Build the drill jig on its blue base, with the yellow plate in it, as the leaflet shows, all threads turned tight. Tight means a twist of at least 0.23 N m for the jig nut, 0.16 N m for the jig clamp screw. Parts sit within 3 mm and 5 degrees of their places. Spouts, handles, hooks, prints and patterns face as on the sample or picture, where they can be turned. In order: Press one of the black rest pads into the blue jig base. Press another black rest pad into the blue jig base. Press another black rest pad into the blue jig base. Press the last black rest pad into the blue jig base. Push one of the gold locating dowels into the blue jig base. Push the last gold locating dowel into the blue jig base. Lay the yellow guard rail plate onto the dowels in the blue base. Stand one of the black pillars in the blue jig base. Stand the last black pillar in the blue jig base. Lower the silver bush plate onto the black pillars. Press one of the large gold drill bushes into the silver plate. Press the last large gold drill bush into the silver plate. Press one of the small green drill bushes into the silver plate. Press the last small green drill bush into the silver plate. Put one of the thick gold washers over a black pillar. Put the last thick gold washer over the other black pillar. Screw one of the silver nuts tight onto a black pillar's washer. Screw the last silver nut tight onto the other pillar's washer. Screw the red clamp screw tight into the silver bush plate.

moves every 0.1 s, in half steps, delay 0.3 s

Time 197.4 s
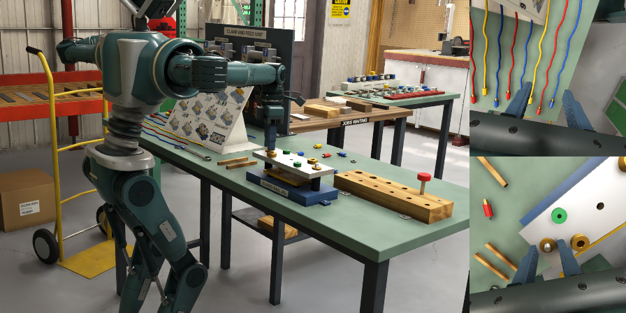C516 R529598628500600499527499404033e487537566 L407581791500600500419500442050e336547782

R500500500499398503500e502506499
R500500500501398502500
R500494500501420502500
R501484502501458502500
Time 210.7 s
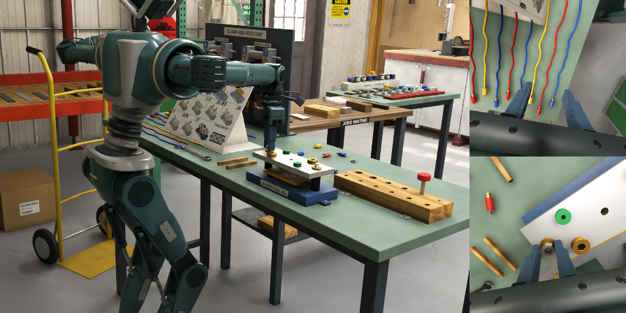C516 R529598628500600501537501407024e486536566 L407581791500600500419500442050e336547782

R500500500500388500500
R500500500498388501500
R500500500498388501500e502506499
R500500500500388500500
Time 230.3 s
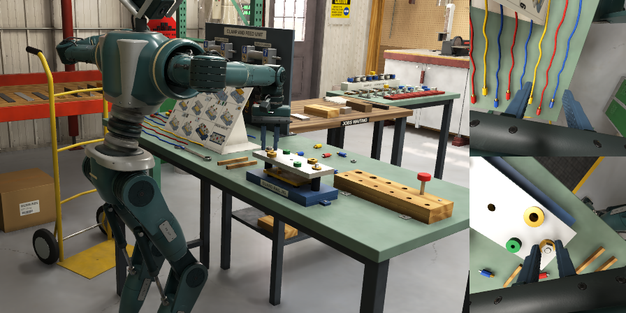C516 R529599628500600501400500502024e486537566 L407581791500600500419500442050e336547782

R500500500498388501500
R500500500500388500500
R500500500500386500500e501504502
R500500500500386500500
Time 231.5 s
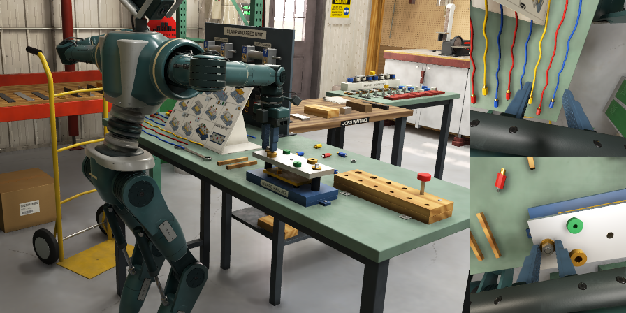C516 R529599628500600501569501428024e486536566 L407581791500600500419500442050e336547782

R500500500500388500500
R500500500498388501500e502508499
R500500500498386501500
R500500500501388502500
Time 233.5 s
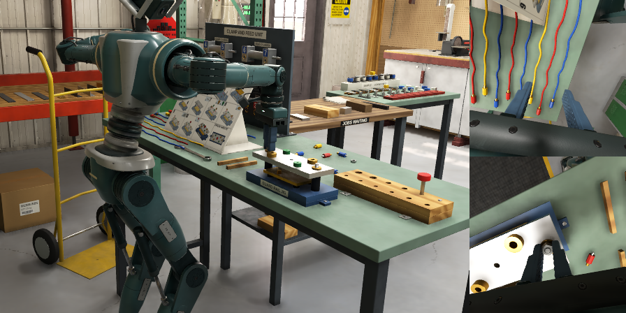C516 R529599628500600501456500590016e486538566 L407581791500600500419500442050e336547782

R500500500500606500500
R500500500500610500500
R500500500500612500500e499502498
R500500500500612500500
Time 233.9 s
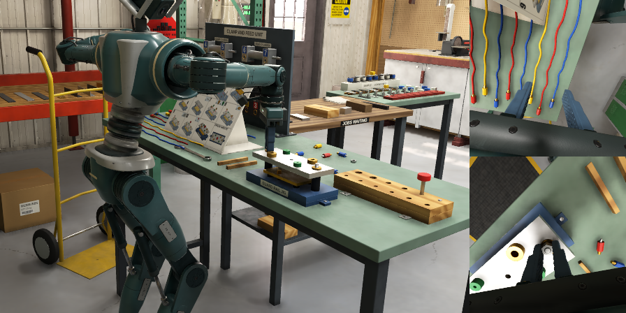C516 R529599628500600500495500600016e486538566 L407581791500600500419500442050e336547782

R500502500499612498500
R500502500499612498500
R500502500500612500500e500500500
R500502500500612500500
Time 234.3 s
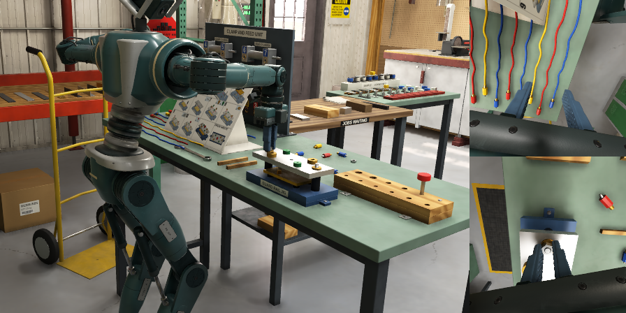C516 R529599628500600501568500574016e486538566 L407581791500600500419500442050e336547782

R500502500499614498500
R500502500499614498500e500500500
R500502500499612498500
R500502500500612500500
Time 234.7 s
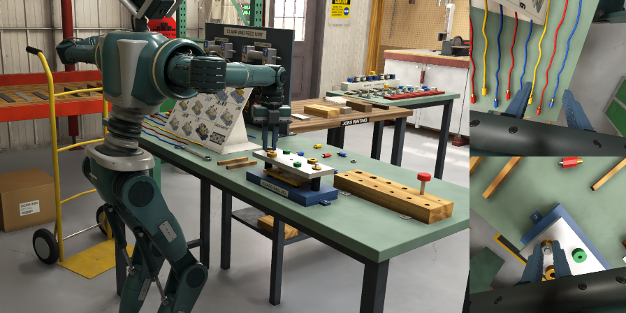C516 R529599628500600501600500502016e486537566 L407581791500600500419500442050e336547782

R500502500499612498500e499504498
R500502500499614498500
R500502500500612500500
R500502500500610500500
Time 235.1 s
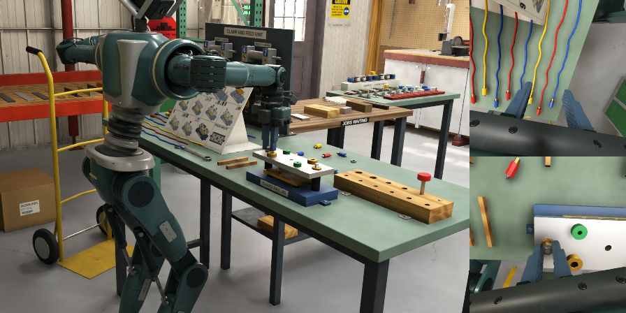C516 R529599628500600501572501430016e486537566 L407581791500600500419500442050e336548782

R500502500499590498500
R500502500499572498500e500502500
R500502500500562500500
R500502500500560500500
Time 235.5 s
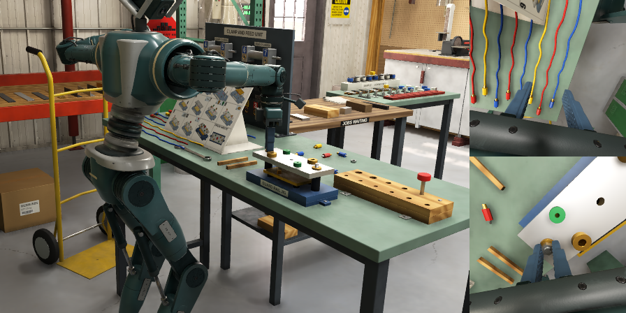C516 R529599628500600501502501400016e486537566 L407581791500600500419500442050e336547782

R500502500500560500500
R500502500500556500500
R500502500500538500500
R502502499500518500500
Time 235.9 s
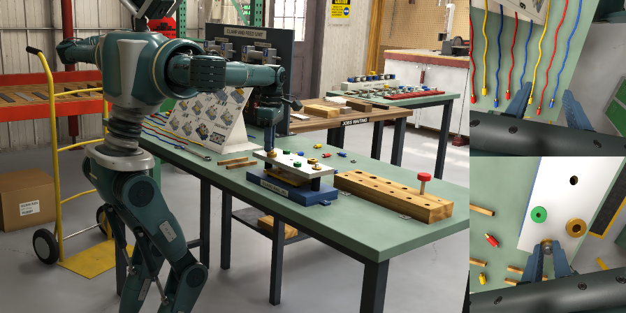C516 R529599628500600501460501409016e486537566 L407581791500600500419500442050e336547782

hold
hold
R502502499500522500500
R502502499500544500500e499506498
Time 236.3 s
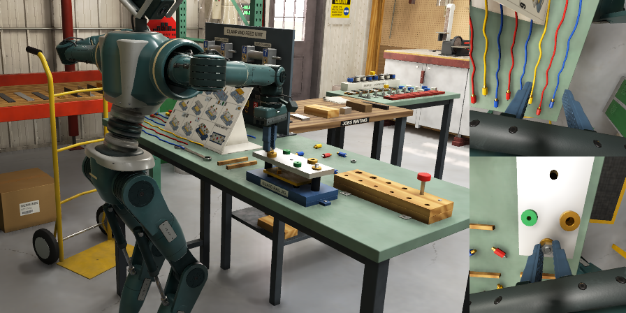C516 R529599628500600501441501419017e486536566 L407581791500600500419500442050e336547782

R502502499500554500500
R502502499500550500500
R502502499500534500500
hold
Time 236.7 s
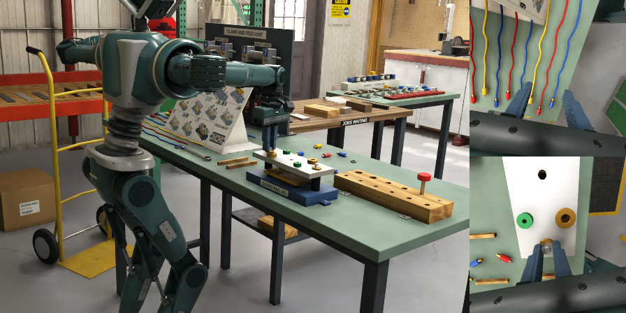C516 R529599628500600501427500432017e486536566 L407581791500600500419500442050e336547782

hold
hold
R502502499500502500510
R502502499500502500509
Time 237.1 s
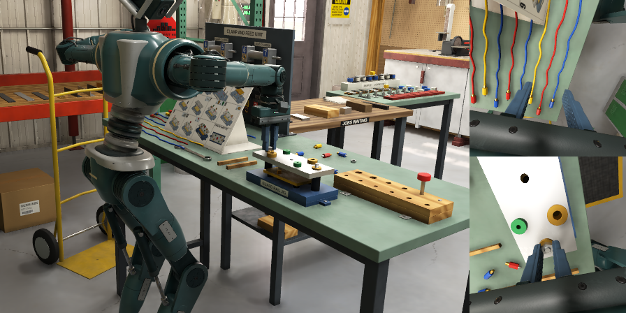C516 R529599628500600501416500446017e486537566 L407581791500600500419500442050e336547782

hold
hold
R500498500
R500492500
R500486500
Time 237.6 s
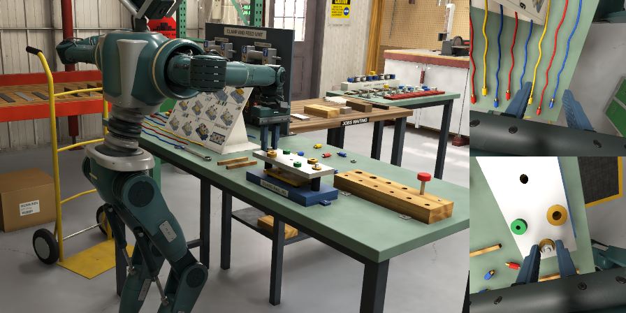C516 R529599628500600501415500447026e486537566 L407581791500600500419500442050e336547782

R500484500
R500488500500478500500
R500494500500438500500
R500498500500408500500e499508498
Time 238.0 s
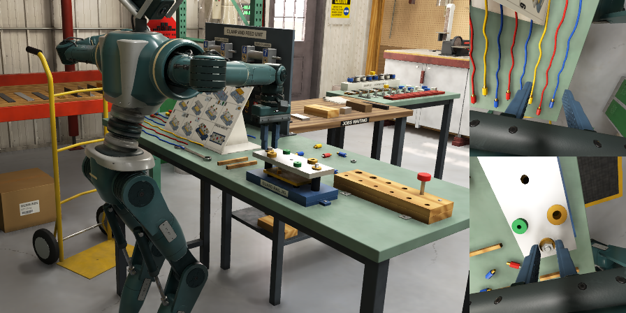C516 R529598628500600501415500447026e486537566 L407581791500600500419500442050e336547782

R500500500500396500500
R500500500500396500500
R500500500498396501500
R500500500500396500500e500504500
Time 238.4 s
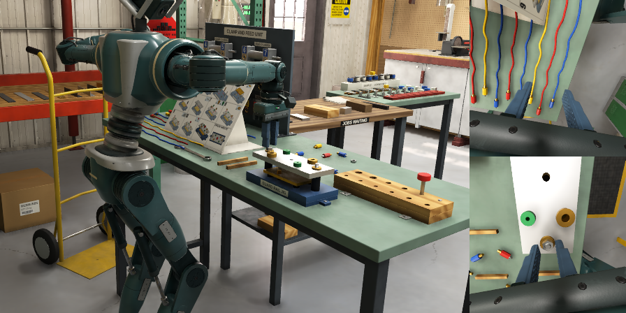C516 R529596628500600501440501420026e486537566 L407581791500600500419500442050e336547782

R500500500500394500500
R502498504500416500500
R504490509500454500500
R512488523500478500500
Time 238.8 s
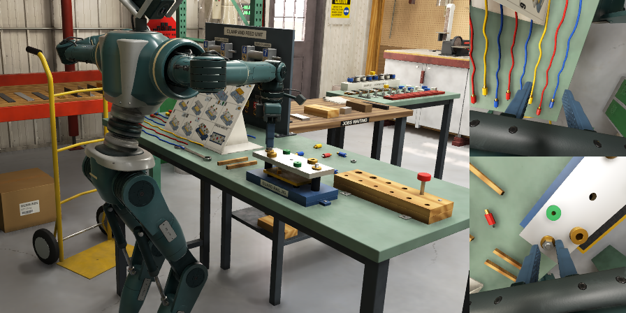C516 R529596628500600500511500401026e486537566 L407581791500600500419500442050e336547782

R522492541500480500500
R533502558500474500505
R541508570500468500500
R544510577500464500500
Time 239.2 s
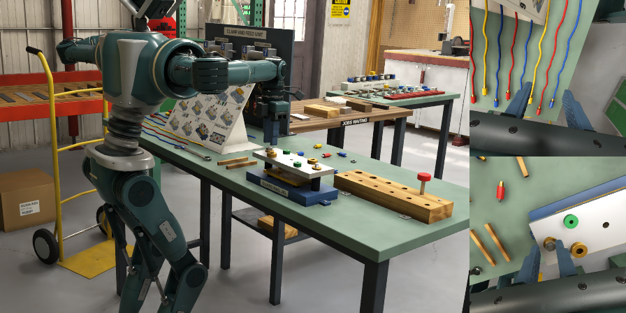C516 R530595630500600501550501413026e489538567 L407581791500600500419500442050e336547782

R543510580499462498500
R543512580499462498500
R543512580500462500500
R544512579500464500500
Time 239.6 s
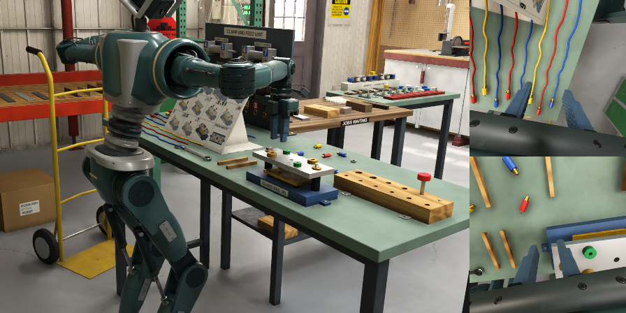C516 R538596644500600500568500427031e507542575 L407581791500600500419500442050e336547782

R544512579499464498500
R544512577499462498500e556512574
R542510578500462500500e548510577
R544508577500464500500e542512578
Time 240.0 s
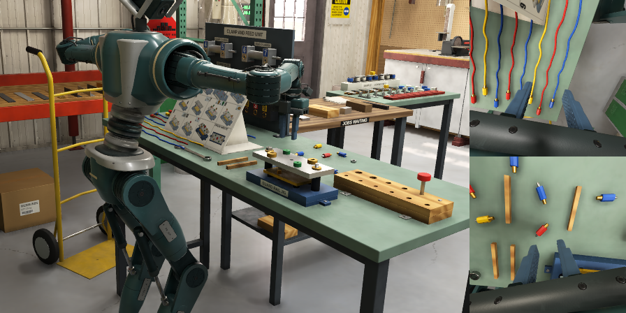C516 R547598661500600500585500448031e523547589 L407581791500600500419500442050e336547782

R542514578500464500500e537512578 Le502498499
R544514577499462498500
R544510579499462498500
R544510579500462500500
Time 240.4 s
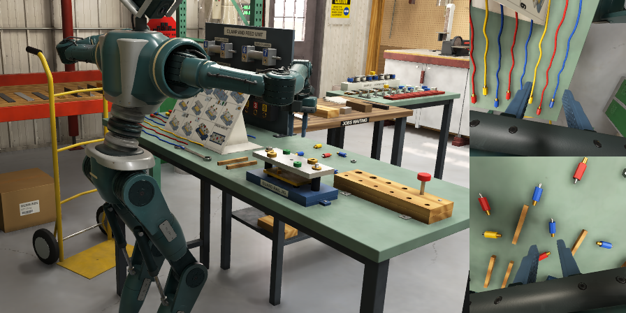C516 R556600677500600499596500473031e533550606 L407580791500600500419500442050e336546782

R544512577500464500500
R544512577500462500500
R542512578500462500500
R540514572499466498500
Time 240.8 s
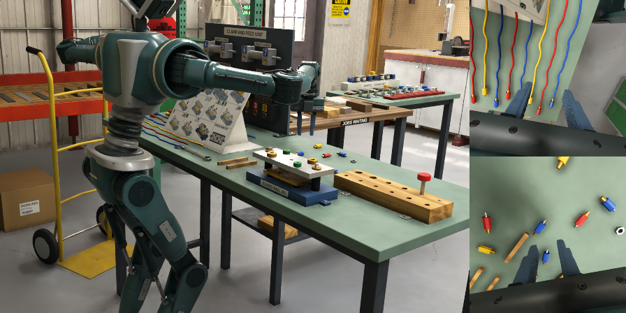C516 R565602693500600499600500500031e539552623 L407581791500600500419500442050e336547782

R536516565499470498500
R529518547500476500500
R518518527502486499500
R510516513501494497500
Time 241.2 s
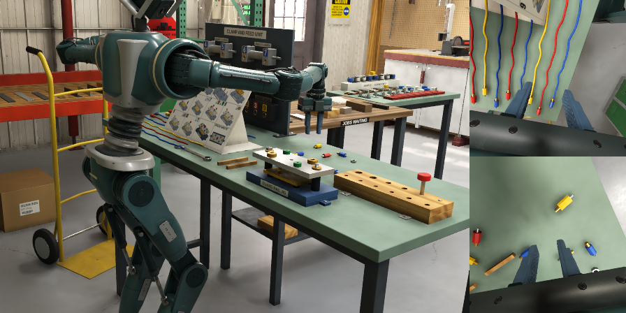C516 R573605710500600499597500526031e541553642 L407581791500600500419500442050e336547782

hold
hold
hold
B500499500
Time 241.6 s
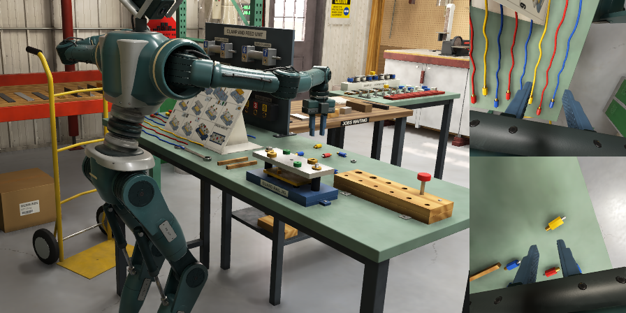C516 R578609717501600499593500537031e540554652 L407581791500600500419500442050e336547782

B500495500
B500488500
B500482500
B500477500
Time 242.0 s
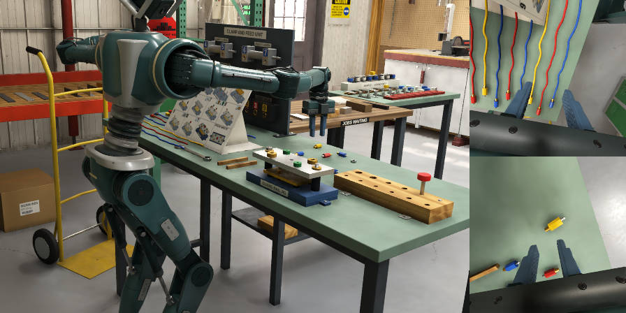C516 R578609717502600499593499537031e540554652 L407581791500600500419500442050e336547782

B500472500
B500468500
B499465499
B499463499
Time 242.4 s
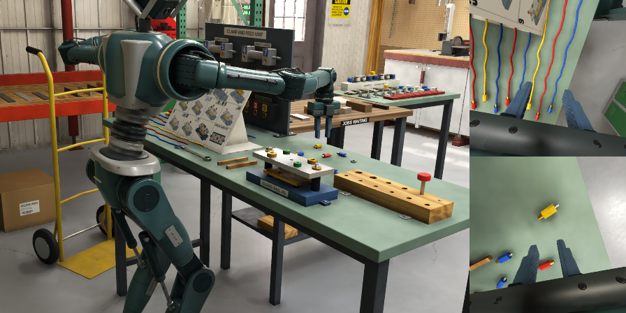C516 R582609710502600499593499537031e544554647 L412581785500600500419500442050e340547776

B500463500
B500464500
B500465500
B500467499
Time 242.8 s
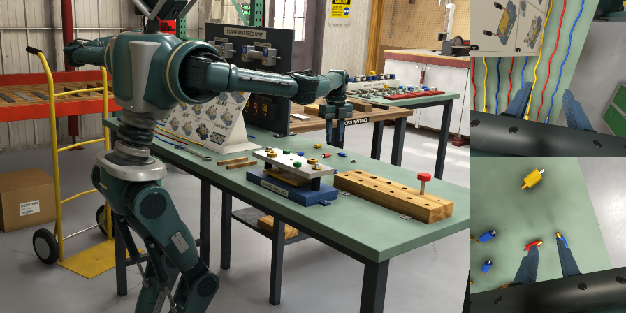C516 R591609698501600499593499537031e552554635 L421581773500600500419500442050e348547765

B500470499
B500475500
B500480500
B500486500
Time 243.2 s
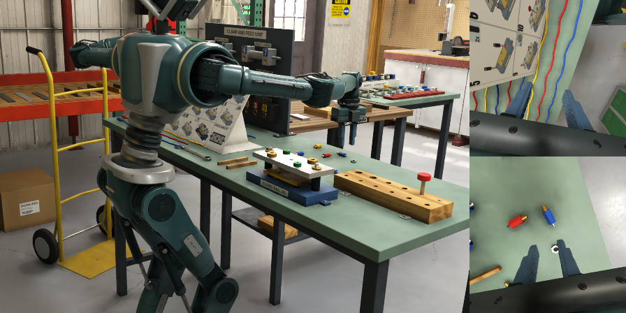C516 R600609686501600499593499537031e561554623 L430580761500600500419500442050e357547753

B500492500
hold
hold
hold
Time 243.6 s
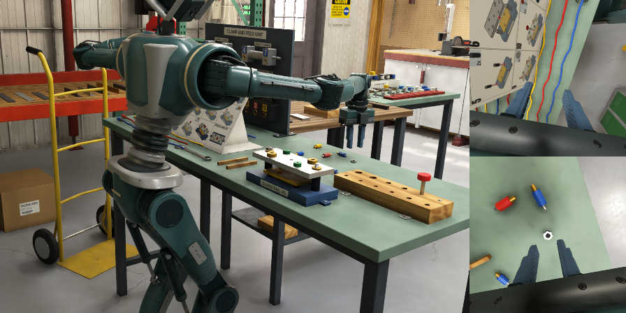C516 R604609680501600499593499537031e566554616 L434580755500600500419500442050e363547746

hold
hold
R500508500
R498518501
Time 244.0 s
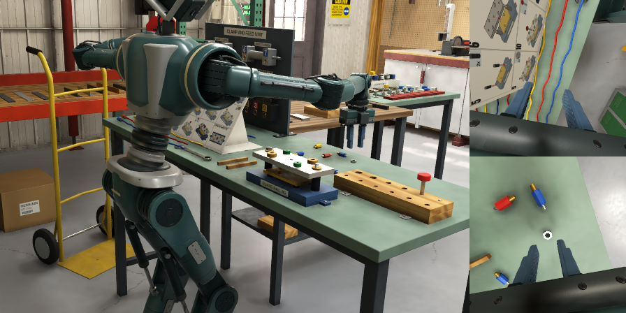C516 R604609680501600499593499537031e567554615 L434581755500600500419500442050e363547746

R499536503
R499546503
R501548502
R501540502
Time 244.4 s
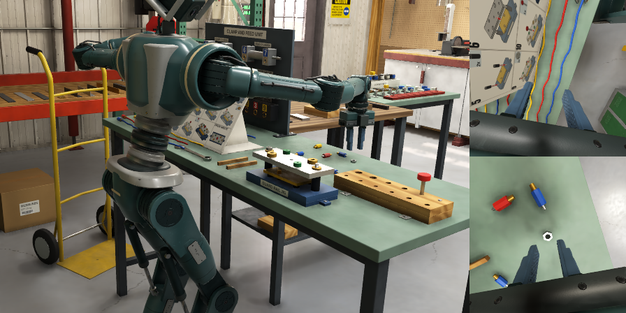C516 R604611680501600499593499537031e567555615 L434581755500600500419500442050e363547746

R501526502
R500516500
hold
R500502500
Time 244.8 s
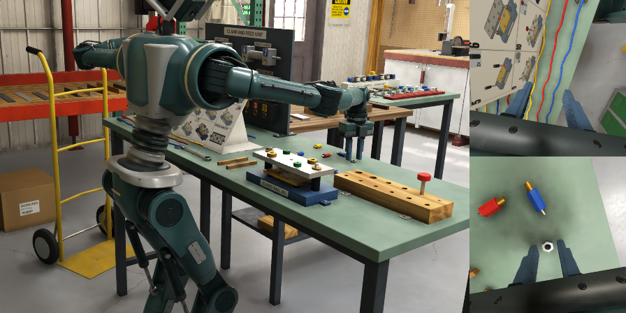C516 R604620681501600499593499537031e566559617 L434581755500600500419500442050e363547746

R500500500500500500469
hold
hold
hold
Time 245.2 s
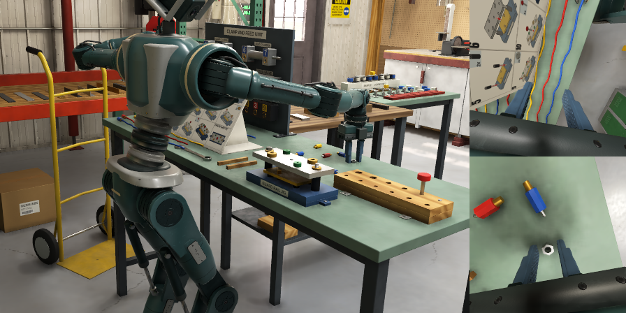C516 R604622681501600499593499537031e566560617 L434581755500600500419500442050e363547746

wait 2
R500490500
R499476498
R493456488500494500500
R486444473500488500500
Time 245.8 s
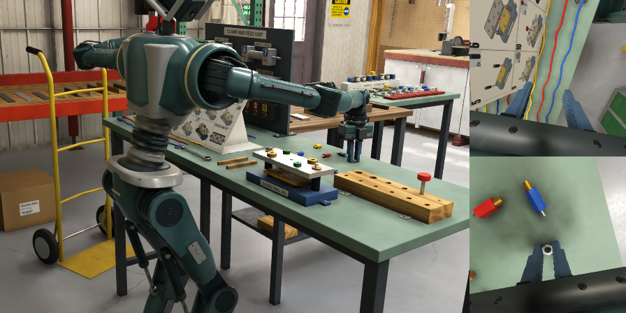C516 R604622681501600499593499537016e566560617 L434581755500600500419500442050e363547746

R475444452500478500500
R465454433499468503500
R459468420499464503500
R458472418499462503500
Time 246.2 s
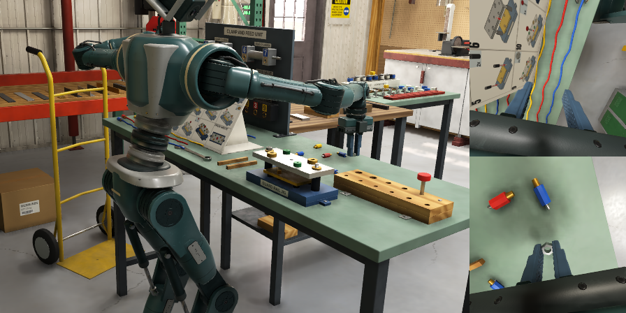C516 R603614678502600499591499541016e567556612 L434581755500600500419500442050e363547746

R458474418499462503500
R459472420499462503500
R459472420499462503500
R458474418499462503500
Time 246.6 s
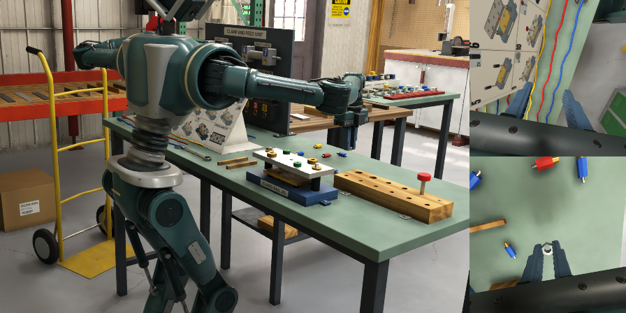C516 R595606663502600499579499562016e567553593 L434581755500600500419500442050e363547746

R458474418498462501500
R459474420498464501500
R459472420499462503500
R459474420499462503500
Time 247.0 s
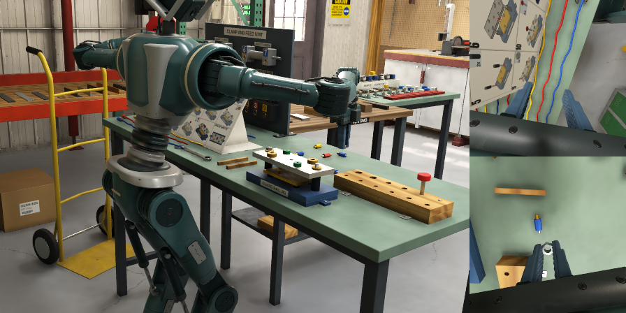C516 R587600646502600499559499581016e562550575 L434581755500600500419500442050e363547746

R461472419499462503500
R458472418498464501500
R458472418498464501500
R459474420499464503500
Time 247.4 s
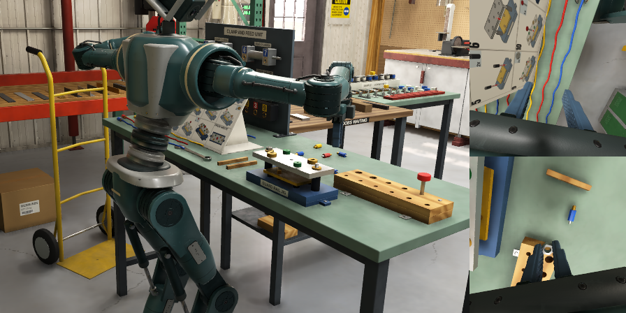C516 R578595629502600500535500594016e553547558 L434581755500600500419500442050e363547746

R461474419499462503500
R461474419498462501500
R458474418498462501500e413494450
R460480422499464503500e411500455
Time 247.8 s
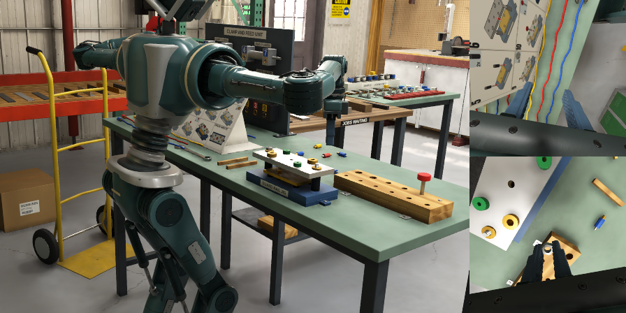C516 R569589612502600499509500600016e539543543 L434581755500600500419500442050e363547746

R467504434499470503500
R475528447498476501500
R486536471498486501500
R495528489
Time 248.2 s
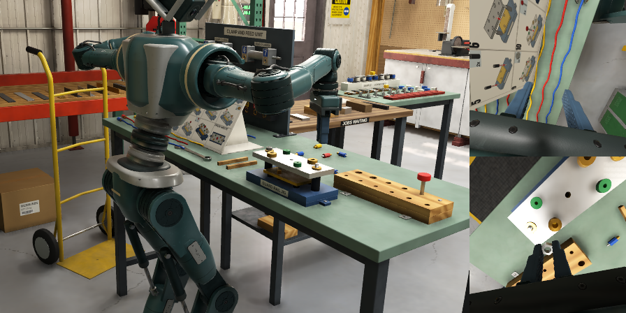C516 R561584595502600500482501598016e521542532 L434581755500600500419500442050e363547746

R500514500
R501506502
hold
hold
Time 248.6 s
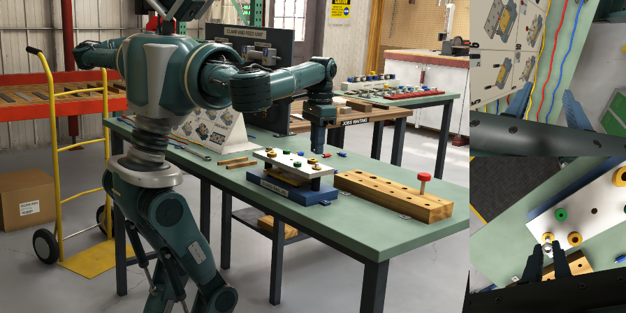C516 R558590588501600499471501596016e511541529 L434581755500600500419500442050e363547746

R502508499
R502520499
R504528498502500499500
R504530498
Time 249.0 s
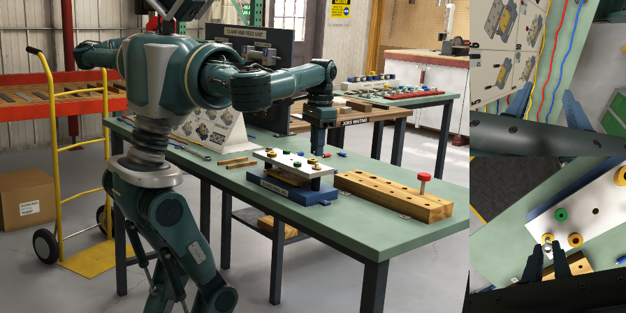C516 R558591588501600499471501596016e511541529 L434581755500600500419500442050e363547746

R502524499
R500518500
hold
hold
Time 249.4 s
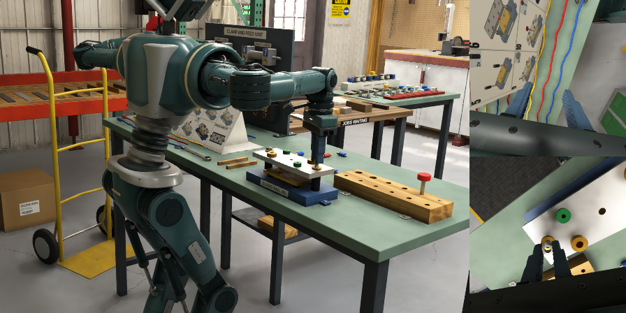C516 R558596588501600500471501596016e511540529 L434581755500600500419500442050e363547746

hold
R500504500500544500500e503506501
R500504500502588499500
R500504500502608499500
R500504500502612499500e499502498
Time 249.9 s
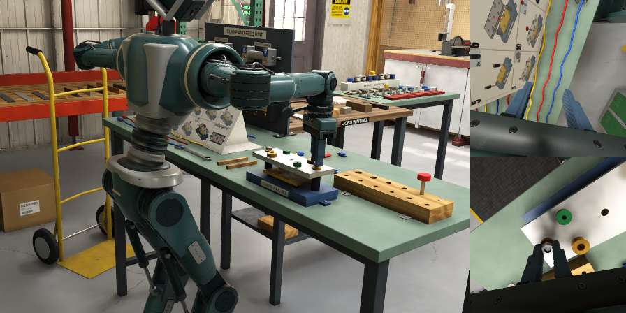C516 R558598588502600500471500596016e511540529 L434581755500600500419500442050e363547746

R500504500504612498500
R500504500504610498500
R500504500502610499500
R500504500502612499500e500502500
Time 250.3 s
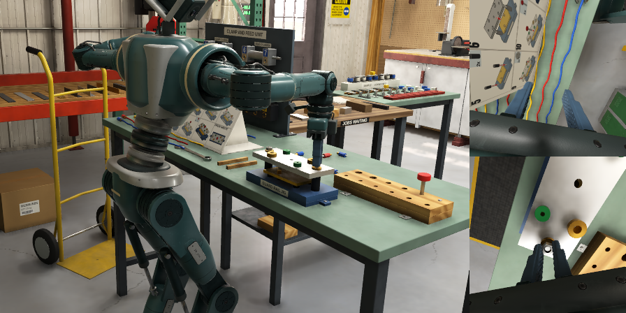C516 R558598588501600500538500592016e511540529 L434581755500600500419500442050e363547746

R500504500504612498500
R500504500504612498500
R500504500502612499500e497502497
R502504499502612499500
